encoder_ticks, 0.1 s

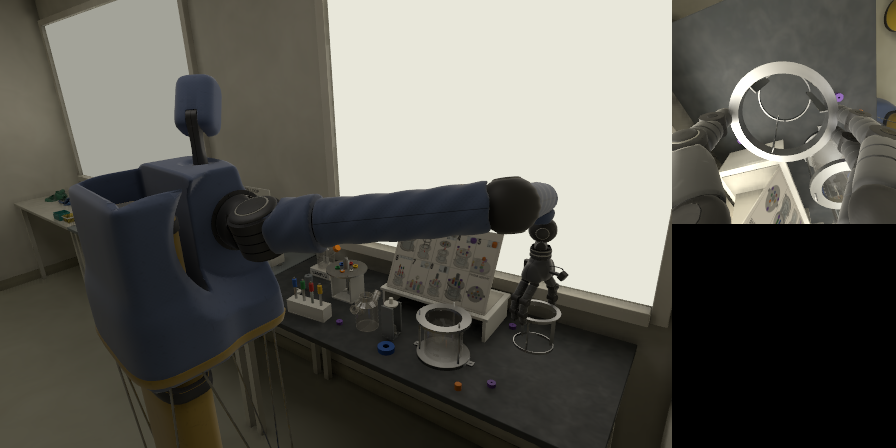R joints 107 61 -121 84 -75 9 -54, 780 -629 225, 1 0 -100, -97 23 -1, 130, tips 0 -79 177, 15 73 178, -15 73 178. Torso joints 809. Base. Camera -449 -1109 954, 63 71 -33, 73 -68 -6
3270,2739,675,3000,1192,2155,1428,130,0,-79,177,15,73,178,-15,73,178,809,0,0,2048

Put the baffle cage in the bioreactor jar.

3297,2747,697,3070,1152,2153,1475,115,0,-57,180,15,56,180,-15,57,180,809,0,0,2048
